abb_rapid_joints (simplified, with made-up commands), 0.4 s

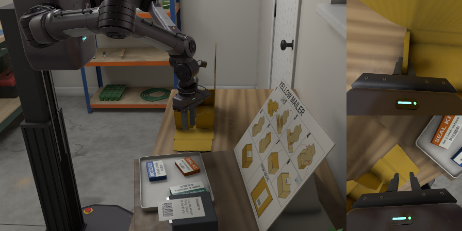R joints 102 24 -126 90 -57 12 12, 512 -126 94, 0 3 -100, -59 -81 -3, 29. L joints 83 49 -117 100 -42 -29 -46, 531 224 30, 43 1 -90, 0 -100 -1, 10. Torso joints 831. Base. Camera 640 -1331 728, -14 89 -44, 99 12 -5
T_ROB_R: MoveAbsJ [102.0,23.7,-126.0,89.6,-57.2,11.6,11.9], v10, fine, tool0;
T_ROB_R: g_MoveTo 29.4;
T_ROB_L: MoveAbsJ [83.2,48.6,-116.7,100.4,-41.7,-29.3,-45.9], v10, fine, tool0;
T_ROB_L: g_MoveTo 9.7;
Set_torso [830.6];
Set_base [0.0,0.0,0.0];

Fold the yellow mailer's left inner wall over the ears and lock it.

T_ROB_R: MoveAbsJ [99.3,28.1,-128.0,87.4,-55.6,10.2,-21.1], v150, fine, tool0;
T_ROB_R: g_MoveTo 8.1;
T_ROB_L: MoveAbsJ [83.1,48.8,-117.1,100.7,-40.5,-30.5,-46.7], v10, fine, tool0;
T_ROB_L: g_MoveTo 8.8;
Set_torso [829.3];
